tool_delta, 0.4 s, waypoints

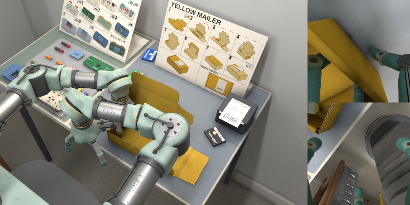R -208 920 559, 2 100 5, -41 5 -91, 134, tips 0 -75 147, 65 38 146, -65 37 146. L -120 995 702, -1 100 -1, -78 0 63, 43, tips 0 30 146, 25 -15 146, -25 -15 146. Base. Camera 1015, 0 78 63, 100 0 0

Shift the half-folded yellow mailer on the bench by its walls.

R541492490492493539472t500513500i486492500m513493500 L501500470500500500477t500489500i490506500m510506500 B500500500
